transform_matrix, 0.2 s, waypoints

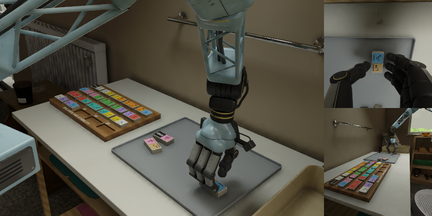R 535 -359 814, -3 1 -100, -94 33 3, 40, tips 0 -33 176, 30 30 178, 0 31 178, -30 30 178. Camera -145 -607 1365, 76 47 -44, 53 -85 1
matrix: -0.327 -0.944 -0.028 0.535 -0.945 0.327 0.006 -0.359 0.004 0.029 -1.000 0.814; gripper: 0.040; thumb: 0.000 -0.033 0.176; index: 0.030 0.030 0.178; middle: 0.000 0.031 0.178; ring: -0.030 0.030 0.178

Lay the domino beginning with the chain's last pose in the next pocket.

matrix: -0.328 -0.944 -0.029 0.536 -0.945 0.328 0.006 -0.357 0.004 0.029 -1.000 0.802; middle: 0.000 0.030 0.178
